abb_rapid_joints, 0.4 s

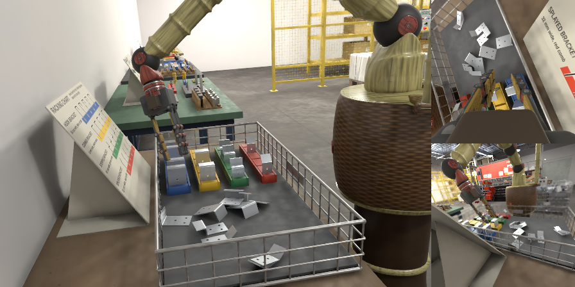R joints -16 51 14 65 23 65 -88, 653 286 158, -33 28 -90, 94 6 -32, 41. Torso joints 289. Base. Camera 264 1210 500, 26 -91 -31, -97 -25 -6
MoveAbsJ [-16.2,51.5,14.2,65.2,23.5,65.3,-87.5], vmax, fine, tool0;
g_MoveTo 41.4;
Set_torso [288.6];
Set_base [0.0,0.0,0.0];

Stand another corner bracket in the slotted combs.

MoveAbsJ [-31.2,47.2,14.9,69.0,6.5,53.7,-47.3], vmax, fine, tool0;
g_MoveTo 1.5;
Set_base [-0.2,-0.1,0.0];
